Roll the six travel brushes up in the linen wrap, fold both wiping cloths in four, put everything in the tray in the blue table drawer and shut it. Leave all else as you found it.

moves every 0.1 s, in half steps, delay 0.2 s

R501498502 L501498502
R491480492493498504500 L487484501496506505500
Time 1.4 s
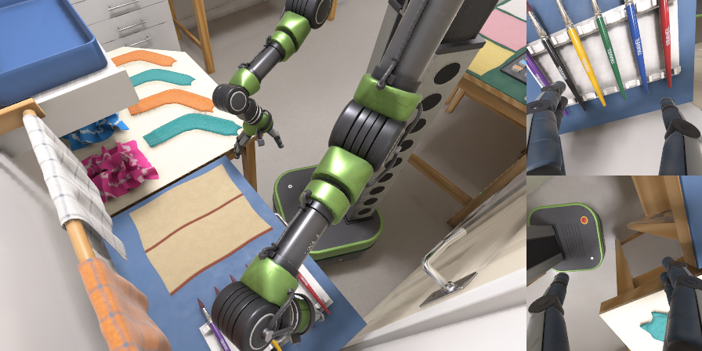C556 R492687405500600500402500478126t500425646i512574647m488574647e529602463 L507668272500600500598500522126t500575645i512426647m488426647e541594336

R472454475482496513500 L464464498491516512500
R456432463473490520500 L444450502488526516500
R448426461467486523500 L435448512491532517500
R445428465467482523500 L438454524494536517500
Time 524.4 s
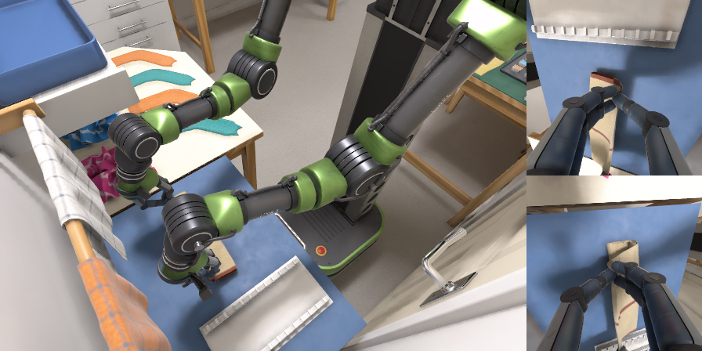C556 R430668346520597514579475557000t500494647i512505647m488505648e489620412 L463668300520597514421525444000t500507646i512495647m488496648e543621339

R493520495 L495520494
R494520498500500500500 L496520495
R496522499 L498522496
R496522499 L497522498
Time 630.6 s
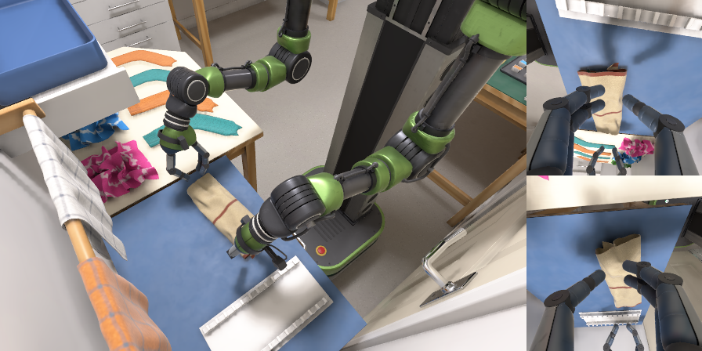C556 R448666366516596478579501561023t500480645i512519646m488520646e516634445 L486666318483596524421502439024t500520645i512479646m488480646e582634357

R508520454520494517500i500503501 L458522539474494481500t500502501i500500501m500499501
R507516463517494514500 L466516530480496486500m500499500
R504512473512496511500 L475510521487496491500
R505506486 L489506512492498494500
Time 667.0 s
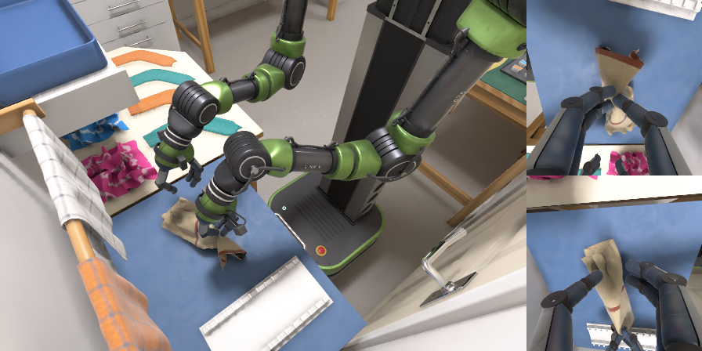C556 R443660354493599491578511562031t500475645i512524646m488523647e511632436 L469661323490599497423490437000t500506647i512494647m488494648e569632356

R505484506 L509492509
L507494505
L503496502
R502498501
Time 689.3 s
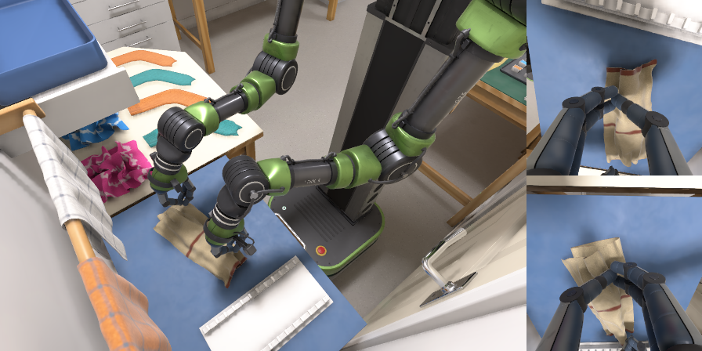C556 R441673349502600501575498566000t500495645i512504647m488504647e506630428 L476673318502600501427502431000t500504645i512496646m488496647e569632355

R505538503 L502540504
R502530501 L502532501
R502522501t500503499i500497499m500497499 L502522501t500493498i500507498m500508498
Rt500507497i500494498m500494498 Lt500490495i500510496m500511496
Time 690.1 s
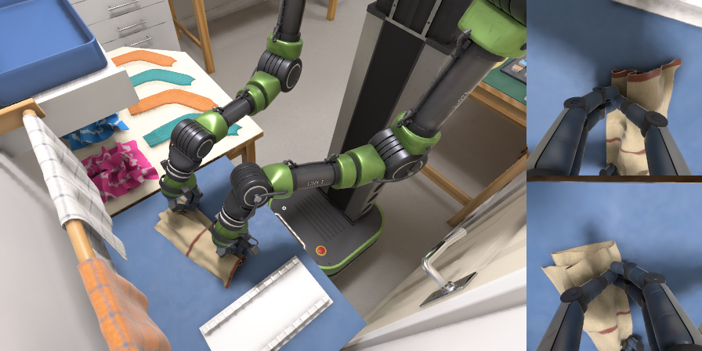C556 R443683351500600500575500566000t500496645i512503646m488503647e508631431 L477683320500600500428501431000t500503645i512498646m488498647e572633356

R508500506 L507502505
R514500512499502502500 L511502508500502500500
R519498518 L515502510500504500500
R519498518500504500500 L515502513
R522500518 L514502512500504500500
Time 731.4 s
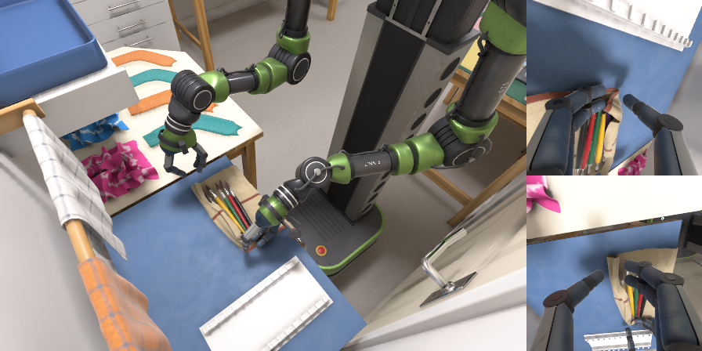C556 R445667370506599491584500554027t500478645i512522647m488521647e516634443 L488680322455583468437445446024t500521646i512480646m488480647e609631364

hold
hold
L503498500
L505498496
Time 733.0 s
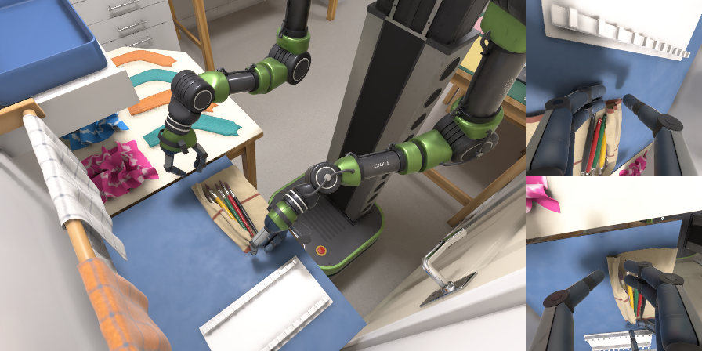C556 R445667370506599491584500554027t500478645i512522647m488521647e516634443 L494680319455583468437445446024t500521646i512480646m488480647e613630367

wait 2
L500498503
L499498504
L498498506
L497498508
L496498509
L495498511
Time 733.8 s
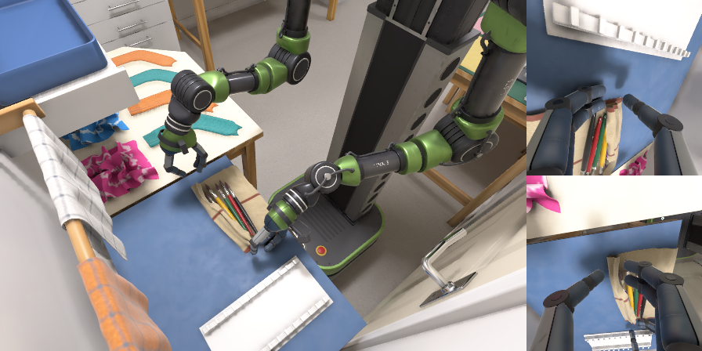C556 R445667370506599491584500554027t500478645i512522647m488521647e516634443 L494680319455583468437445446024t500521646i512480646m488480647e613630366

L495500511
L496500509
L496500509
L495498511
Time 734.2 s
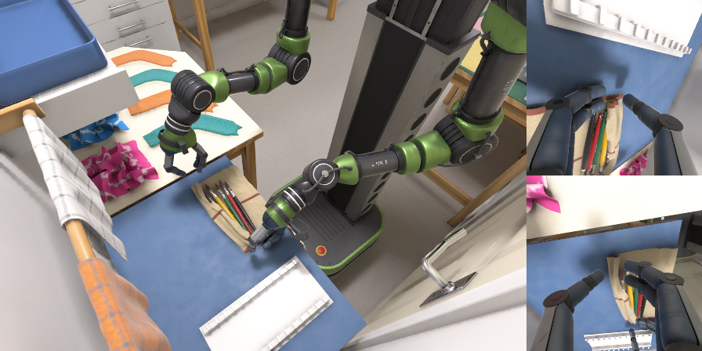C556 R445667370506599491584500554027t500478645i512522647m488521647e516634443 L492680321455583468437445446024t500521646i512480646m488480647e613630365

L495498511
L496498509
hold
L498500506
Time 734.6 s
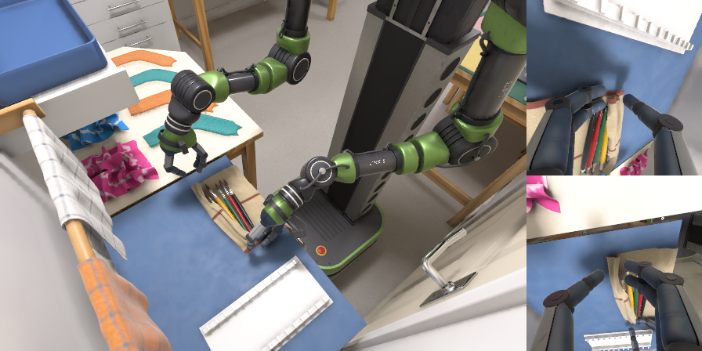C556 R445667370506599491584500554027t500478645i512522647m488521647e516634443 L491680323455583468437445446024t500521646i512480646m488480647e612631364

hold
L500498503
L502498501
hold
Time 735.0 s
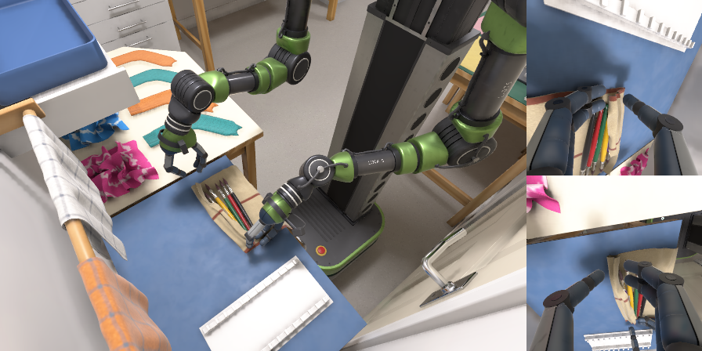C556 R445667370506599491584500554027t500478645i512522647m488521647e516634443 L491680324455583468437445446024t500521646i512480646m488480647e612631364

hold
L503500500
L504500498
L506500495
L509498491
L510498490
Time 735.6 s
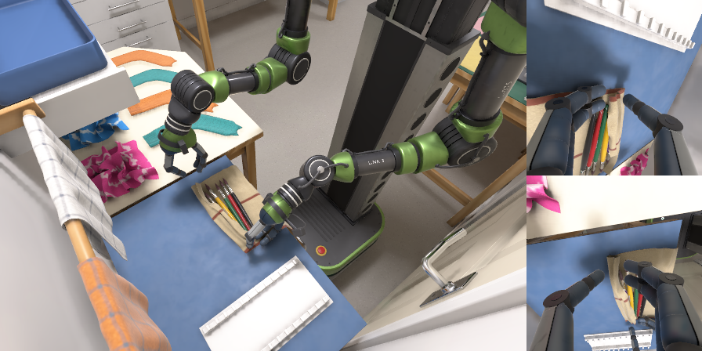C556 R445667370506599491584500554027t500478645i512522647m488521647e516634443 L491680323455583468437445446024t500521646i512480646m488480647e612631364

L508498489
L501500488
L494500491
L491498491
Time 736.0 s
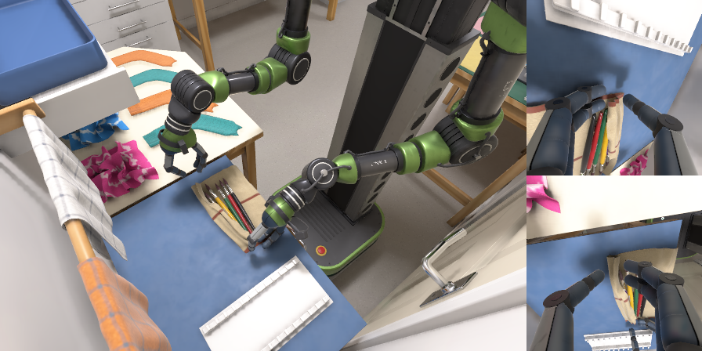C556 R445667370506599491584500554027t500478645i512522647m488521647e516634443 L492680321455583468437445446024t500521646i512480646m488480647e612631365

L490496493
L490492493
L490490493
L490488493
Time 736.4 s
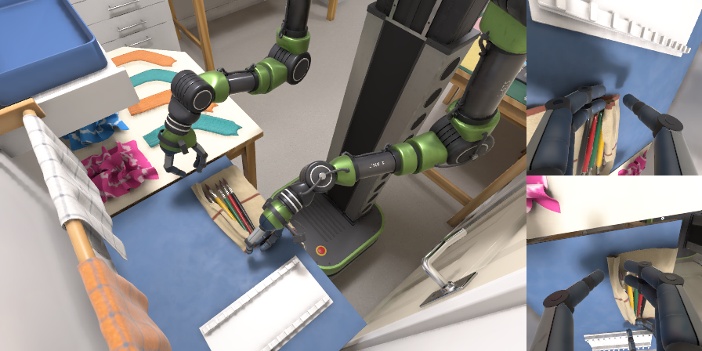C556 R445667370506599491584500554027t500478645i512522647m488521647e516634443 L491680320455583468437445446024t500521646i512480646m488480647e611631365

L490488493
L492490494
L492490494
L492492494
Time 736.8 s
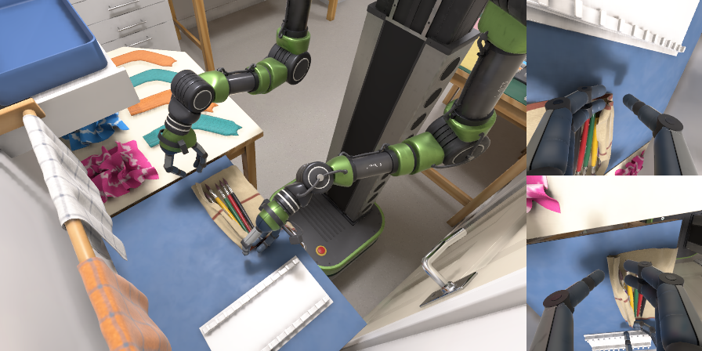C556 R445667370506599491584500554027t500478645i512522647m488521647e516634443 L489678318455583468437445446024t500521646i512480646m488480647e609631365

L490492493
L489494492
L489496492
L489496492
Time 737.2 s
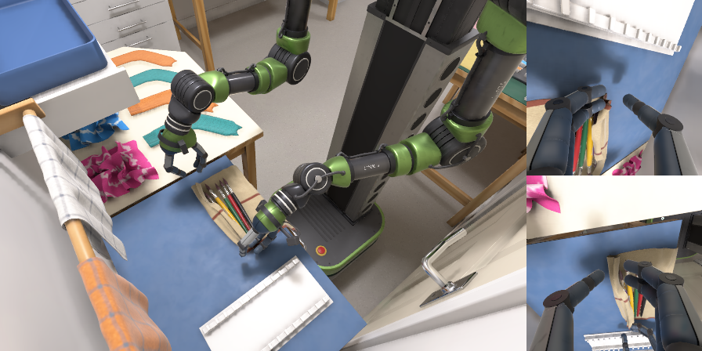C556 R445667370506599491584500554027t500478645i512522647m488521647e516634443 L487677317455583468437445446024t500521646i512480646m488480647e607632365

L490496493
L492496497
L495498497
hold
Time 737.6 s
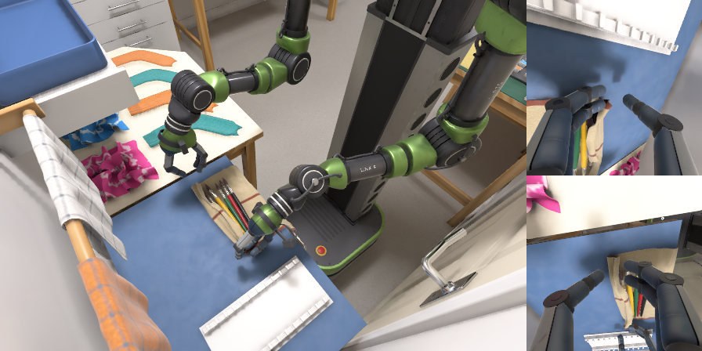C556 R445667370506599491584500554027t500478645i512522647m488521647e516634443 L484676315455583468437445446024t500521646i512480646m488480647e604632365

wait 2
L502500501
L503502502
L506504502
L507506500
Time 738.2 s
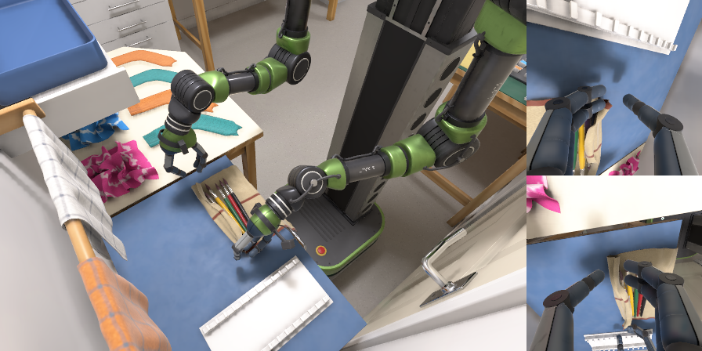C556 R445667370506599491584500554027t500478645i512522647m488521647e516634443 L484676315455583468437445446024t500521646i512480646m488480647e603633365

L507508500
L506510502
L506510502
L505510503
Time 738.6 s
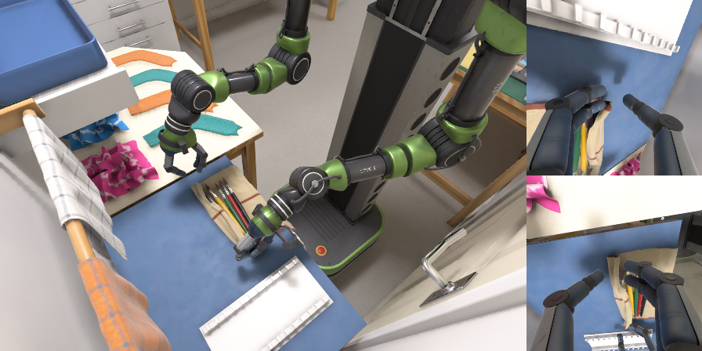C556 R445667370506599491584500554027t500478645i512522647m488521647e516634443 L485678315455583468437445446024t500521646i512480646m488480647e604632365

L503508502
hold
hold
L502500501
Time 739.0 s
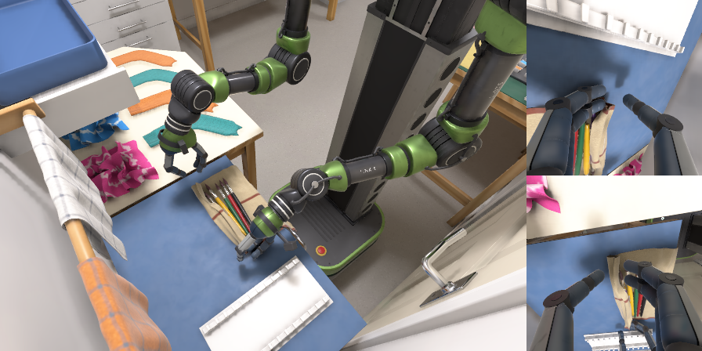C556 R445667370506599491584500554027t500478645i512522647m488521647e516634443 L485680315455583468437445446024t500521646i512480646m488480647e605632365

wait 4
L500498503
hold
L498498506
L497498508
L496498509
L497500508
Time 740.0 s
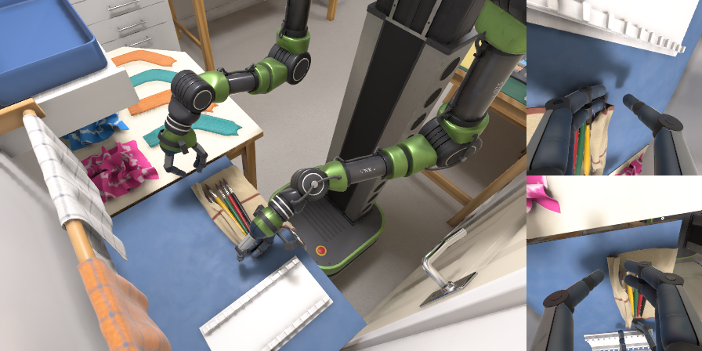C556 R445667370506599491584500554027t500478645i512522647m488521647e516634443 L485680316455583468437445446024t500521646i512480646m488480647e605632365

L497500508
L496500509
L496498509
L496498509
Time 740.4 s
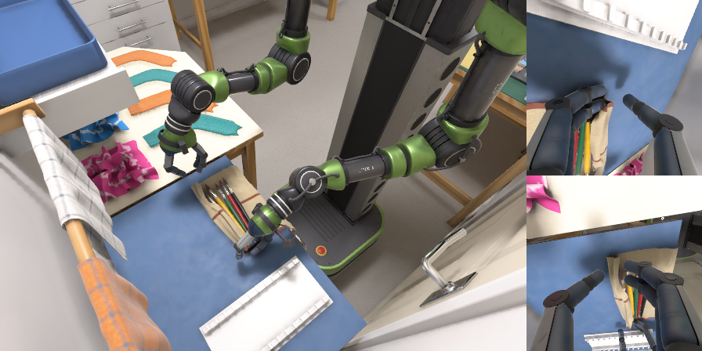C556 R445667370506599491584500554027t500478645i512522647m488521647e516634443 L484680317455583468437445446024t500521646i512480646m488480647e604632364

hold
L499500504
hold
hold
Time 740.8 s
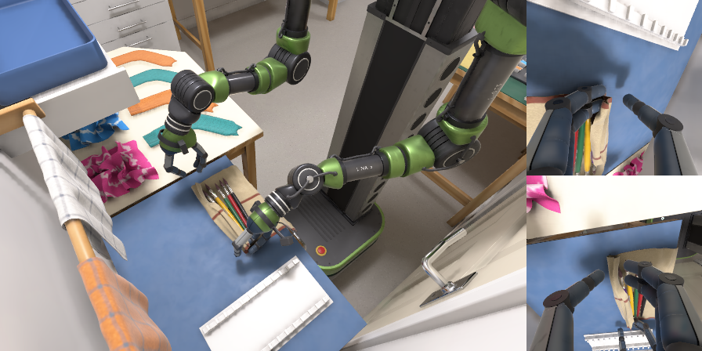C556 R445667370506599491584500554027t500478645i512522647m488521647e516634443 L483680318455583468437445446024t500521646i512480646m488480647e604633364

hold
hold
R502500501499500502500t500501500i500498500m500499500 L499498502501500498500
R504502501499500504500t500505499i500495499m500496499 L499496502503500495500
R506506499499498509500t500502499i500497499m500498499 L499494502506500492500
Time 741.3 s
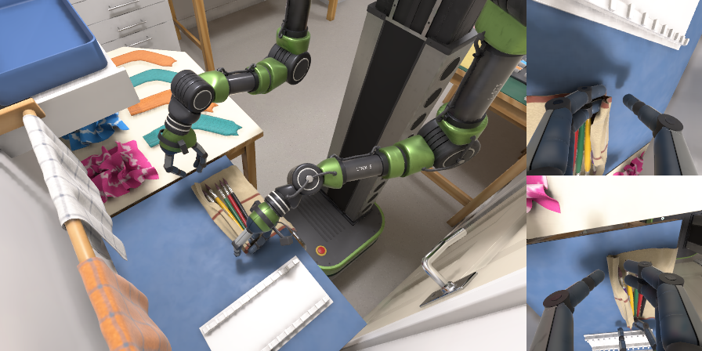C556 R445667370506599491584500554027t500478645i512521647m488521646e516634443 L483680318455583468437445446024t500521646i512480646m488480647e603633364

R507508497498498513500t500500501i500500499m500499500 L500494503508502489500
R507510497497498515500t500498501i500502501m500501501 L500494503508502486500
R508512499496498517500t500499501i500502501 L499492502509502484500
R508514499496498517500 L499492502509502484500
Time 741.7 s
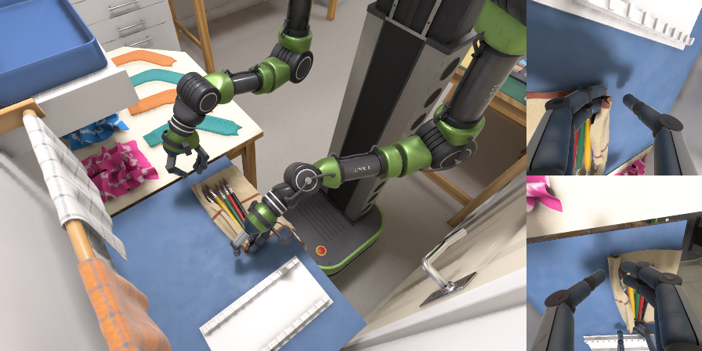C556 R445668370500600490584505554023t500479645i512519646m488519646e518634445 L483680319459587471433450444024t500521646i512480646m488480647e602633364

R508514499496498517500 L499494504512502484500
R508514499496498517500 L499494504512502484500
R508512499496498517500 L498492503512502484500
R508512499497498515500 L499494502509502484500
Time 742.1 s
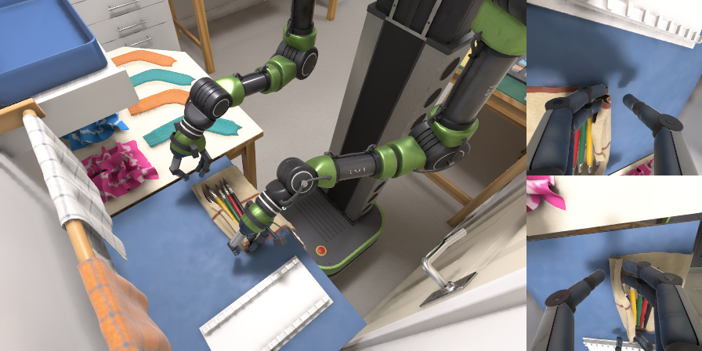C556 R447671369489599487582516555024t500479646i512520647m488520647e523634450 L483679319469593478428462442024t500521646i512480646m488480647e597634363

R508510499497498515500 L499494502509502487500
R507508500497498510500 L500496503508502489500
R504506501497498508500 L500494503506500492500
hold
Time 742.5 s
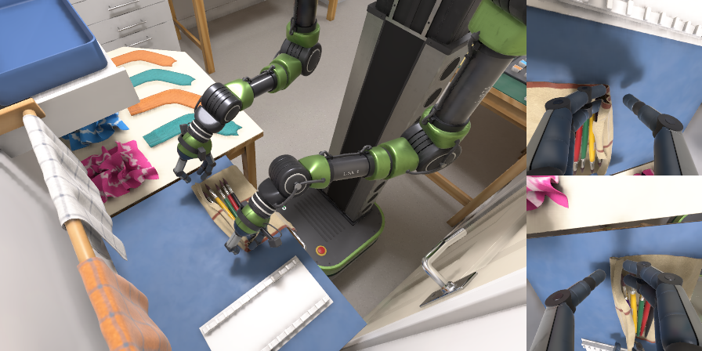C556 R447673369482597485580523556024t500479646i512520647m488520647e525634453 L483678319477596484424471441024t500521646i512480646m488480647e593634362

hold
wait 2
L499498504
L498496506
L494494508
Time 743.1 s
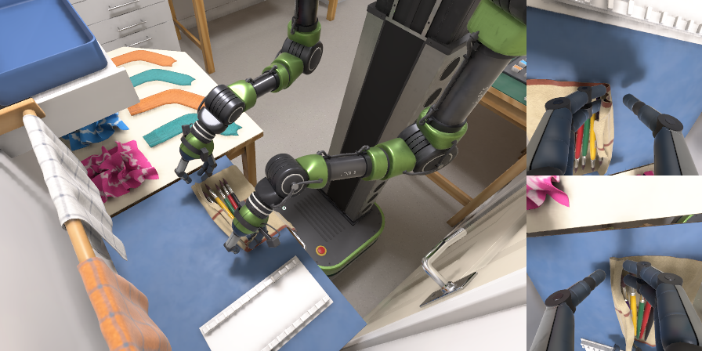C556 R448673369479597484579526556024t500479646i512520647m488520647e526634455 L483678320479597485424475441024t500521646i512480646m488480647e591634361

L494492508
hold
hold
hold
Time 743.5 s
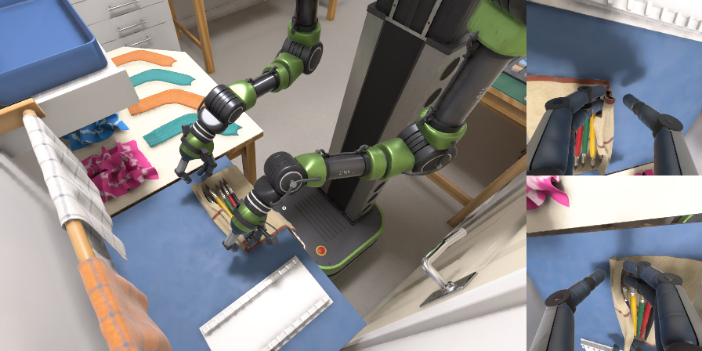C556 R448673369479597484579526556024t500479646i512520647m488520647e526634455 L482677321479597485424475441024t500521646i512480646m488480647e590634361

Lt500497500i500501501m500503500
Lt500494500i500504501m500505500
L503498502m500505500
Lt500494500i500506500m500505500
Lt500494500i500506500m500505500
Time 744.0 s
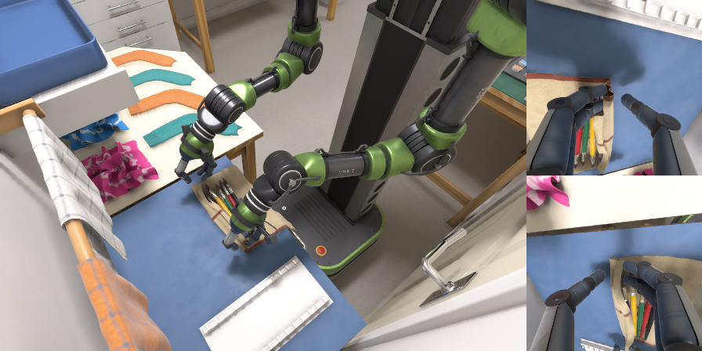C556 R448673369479597484579526556024t500479646i512520647m488520647e526634455 L482677321479597485424475441018t500517646i512482647m488483647e590634361

Lt500494500i500506500m500505500
Lt500494500i500506500m500505500
Lt500494500i500506500m500506500
Lt500494500i500507500m500506500
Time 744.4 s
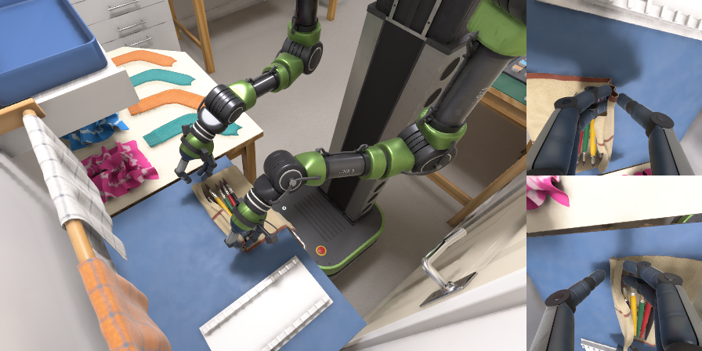C556 R448673369479597484579526556024t500479646i512520647m488520647e526634455 L482676321479597485424474441003t500510646i512489647m488489647e590634361

Lt500494500i500507500m500506500
Lt500495499i500507499m500506499
Lt500496498i500504498m500503499
Lt500491496i500508496m500506497
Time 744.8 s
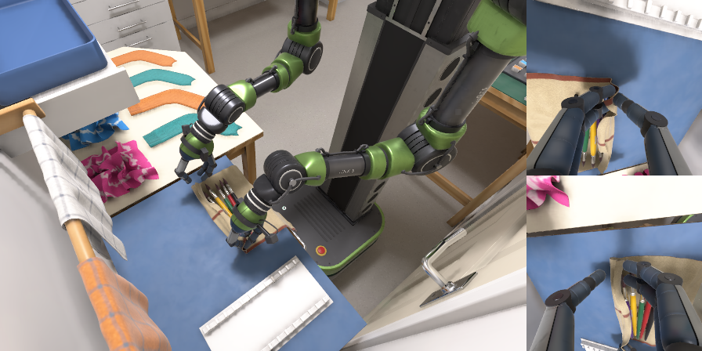C556 R448673369479597484579526556024t500479646i512520647m488520647e526634455 L482677321479597485424475441000t500506647i512493648m488495647e590634361

Lt500487494i500511495m500509496
Lt500485493i500513494m500511495
hold
L502496501
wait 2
L503498502
L503496502
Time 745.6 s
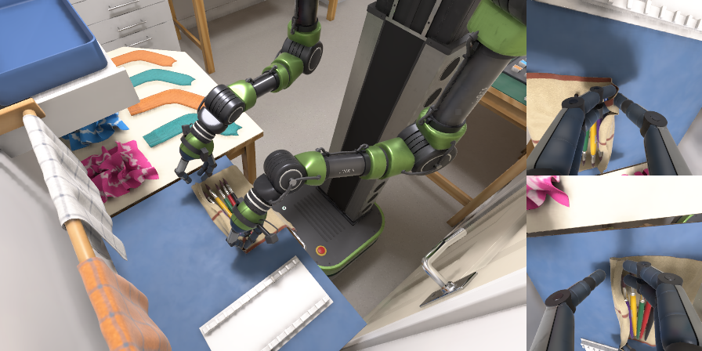C556 R448673369479597484579526556024t500479646i512520647m488520647e526634455 L482676321479597485424475441000t500505647i512494648m488495647e590634361

hold
hold
L502498501
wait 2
L501496498
L500496497501500498500
L496494495502502497500
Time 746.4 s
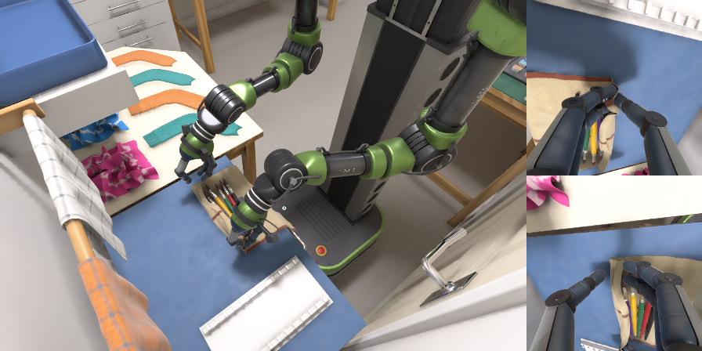C556 R448673369479597484579526556024t500479646i512520647m488520647e526634455 L482676322479597485424475441000t500505647i512494648m488495647e591634361

L495492494503502495500
L493490493503502495500
L493490490503500495500
L491490489503500495500
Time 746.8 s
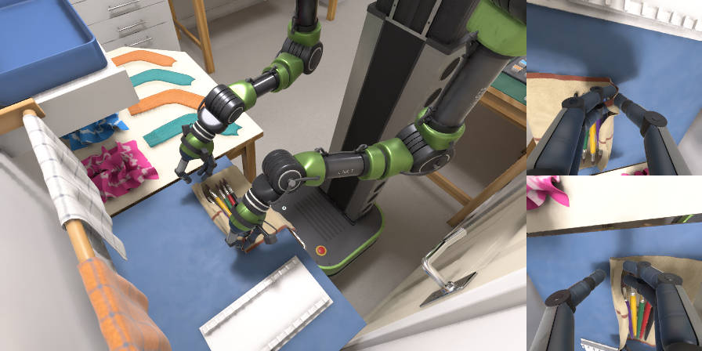C556 R448673369479597484579526556024t500479646i512520647m488520647e526634455 L481675321481597487423477441000t500505647i512494648m488495647e589634361

L491490489503500495500
L491490491505502493500
L491490491505502493500
L491490491502502494500
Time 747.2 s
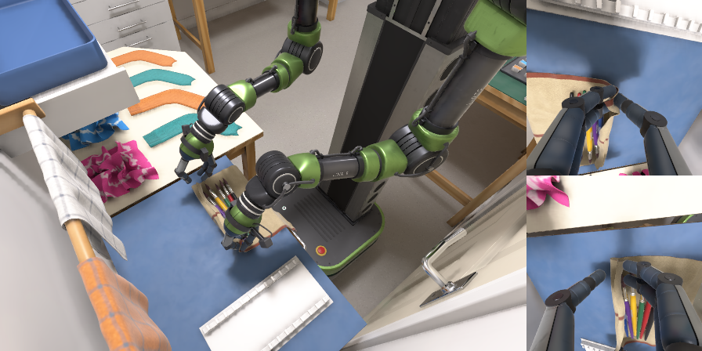C556 R448673369479597484579526556024t500479646i512520647m488520647e526634455 L480673319484598489422481440000t500505647i512494648m488495647e585634360

L494490491502500494500
L496492492
L498494496502500497500
L498496499
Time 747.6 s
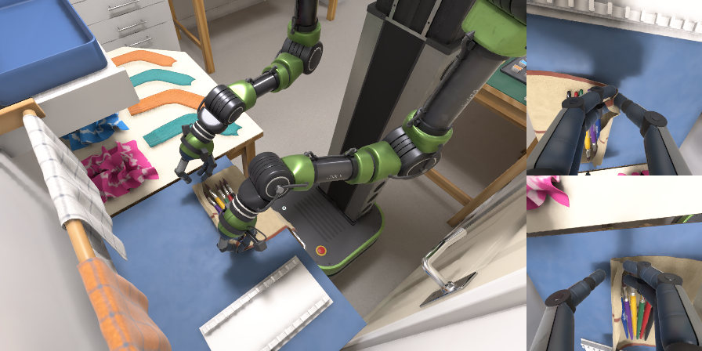C556 R448673369479597484579526556024t500479646i512520647m488520647e526634455 L478672317488599491421485441000t500505647i512494648m488495647e580634358

hold
hold
hold
hold
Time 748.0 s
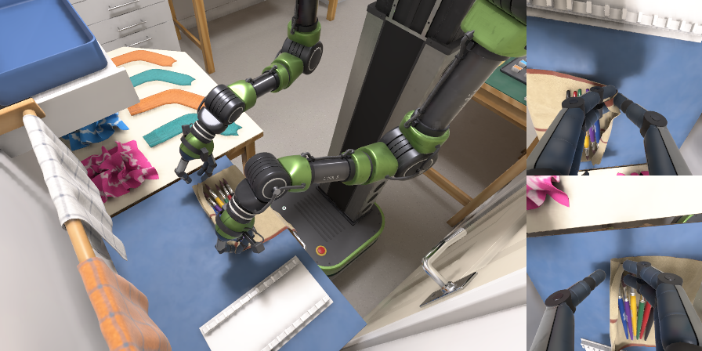C556 R448673369479597484579526556024t500479646i512520647m488520647e526634455 L478671316489599492421487441000t500505647i512494648m488495647e578634358

hold
hold
hold
hold
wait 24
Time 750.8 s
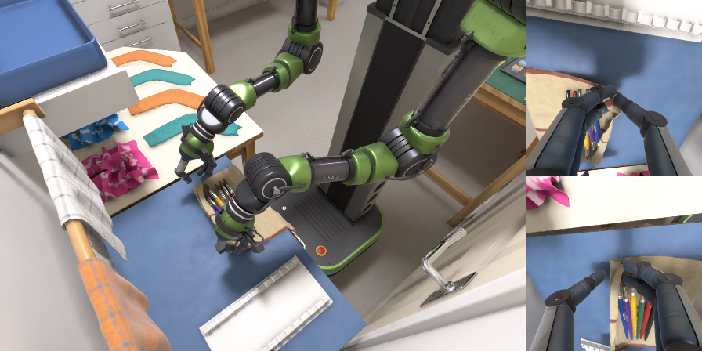C556 R448673369479597484579526556024t500479646i512520647m488520647e526634455 L478671316489599492421487441000t500505647i512494648m488495647e578634358

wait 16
R503502500
R503504500
R506508499
R506510499
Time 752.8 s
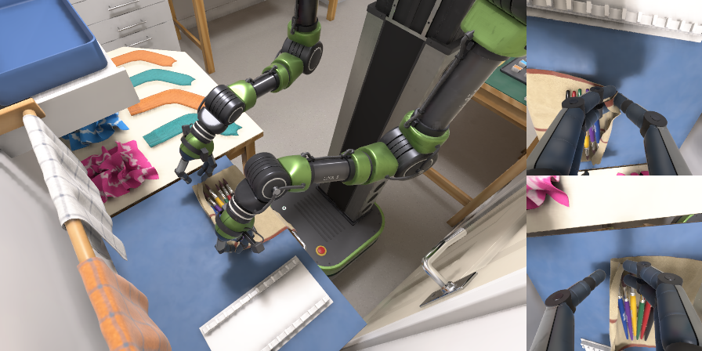C556 R448674369479597484579526556024t500479646i512520647m488520647e526634455 L478671316489599492421487441000t500505647i512494648m488495647e578634358

R506514499
R506514499
R506516499
R504516498
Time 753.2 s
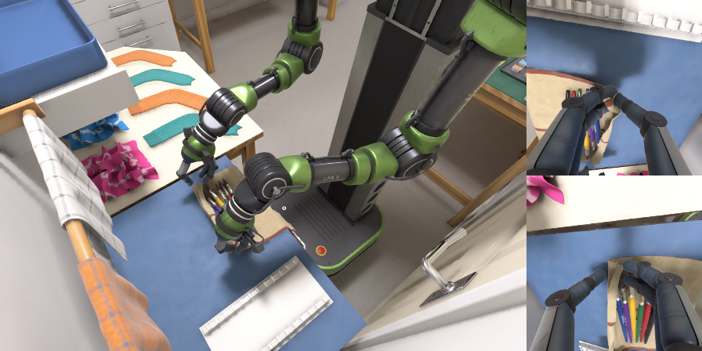C556 R448676368479597484579526556024t500479646i512520647m488520647e526634455 L478671316489599492421487441000t500505647i512494648m488495647e578634358

R502514497
R498510496
R493506493
R489502492
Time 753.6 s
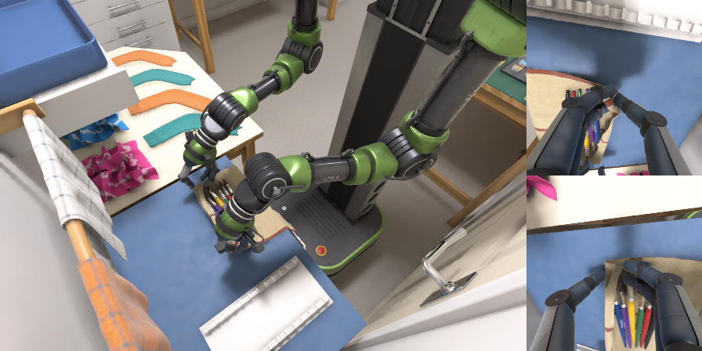C556 R449679368480597484579526556024t500479646i512520647m488520647e526634455 L478671316489599492421487441000t500505647i512494648m488495647e578634358

R487496491
R489494492
R489492492
R490490490
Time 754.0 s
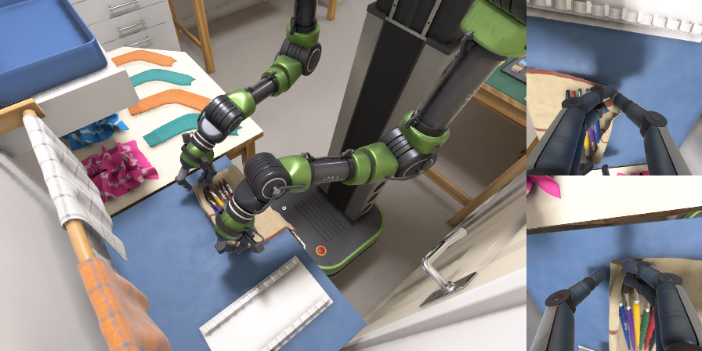C556 R447679366479597484579526556024t500479646i512520647m488520647e525634453 L478671316489599492421487441000t500505647i512494648m488495647e578634358

R490490490
R489490492
R490490493
R490490493
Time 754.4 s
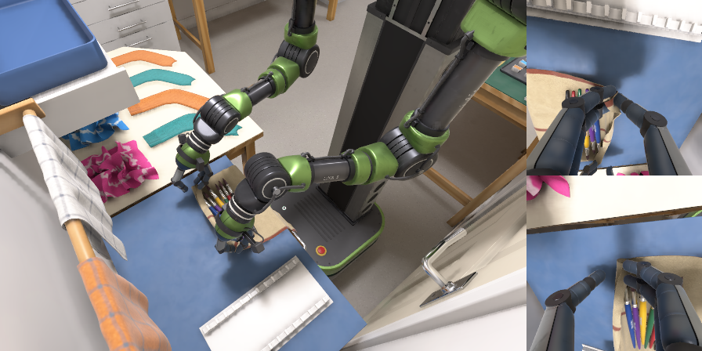C556 R444678364480597484579526556024t500479646i512520647m488520647e523634451 L478671316489599492421487441000t500505647i512494648m488495647e578634358

R495492494
R495494497
hold
R500496500
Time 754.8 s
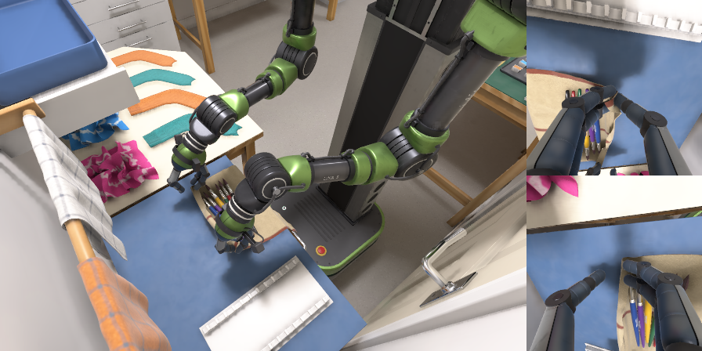C556 R443676363480597484579526556024t500479646i512520647m488520647e522634449 L478671316489599492421487441000t500505647i512494648m488495647e578634358

hold
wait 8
R503500502
R507500505503500500500
R510500507505500496500
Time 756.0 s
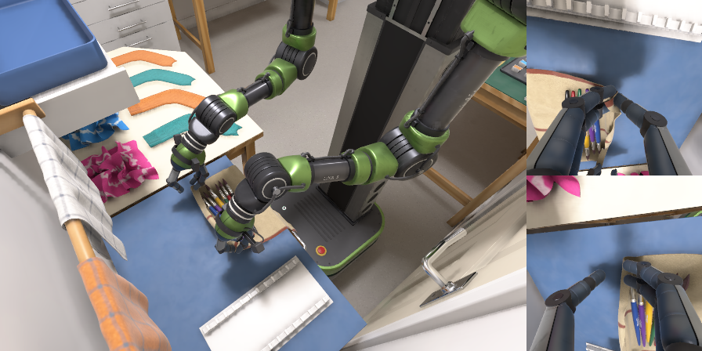C556 R442676363479597484579526556024t500479646i512520647m488520647e521634449 L478671316489599492421487441000t500505647i512494648m488495647e578634358

R513498509506500492500
R516498512507500490500
R516500512508500489500
R516504509507500490500
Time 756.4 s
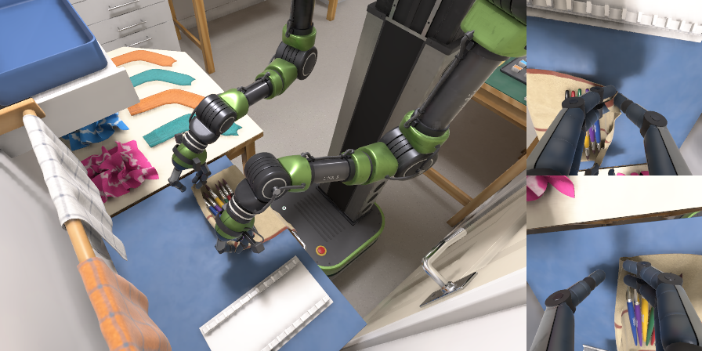C556 R444676364482598487579522557024t500479646i512520647m488520647e521634449 L478671316489599492421487441000t500505647i512494648m488495647e578634358

R513508506506500492500
R508514506
R503516502
R502514501
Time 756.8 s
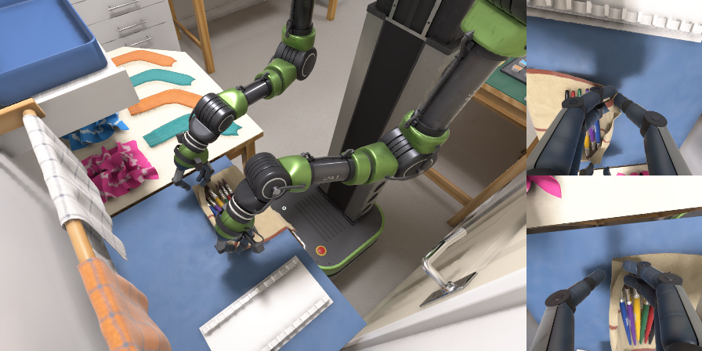C556 R446677366488599491580515558024t500479646i512520647m488520647e521634448 L478671316489599492421487441000t500505647i512494648m488495647e578634358

R500508500
R502504501
hold
R502500501
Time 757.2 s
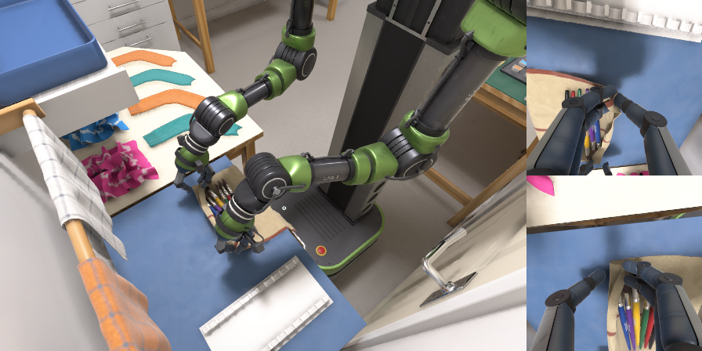C556 R447680366488599492580514558024t500479646i512520647m488520647e521634448 L478671316489599492421487441000t500505647i512494648m488495647e578634358

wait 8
R502494501
R502490501 L503498500
R502484501 L504496501
R503480500 L504494501
